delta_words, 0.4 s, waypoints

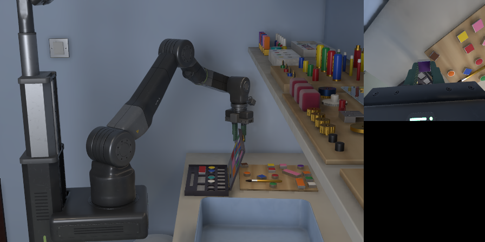R 228 612 2040, 1 100 -4, 77 -3 -64, 27. Base. Camera 731, 0 25 97, 100 2 0

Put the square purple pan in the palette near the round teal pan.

R left 64 up 2 near 34 cw 24 tipright 1 close 27 B500500500
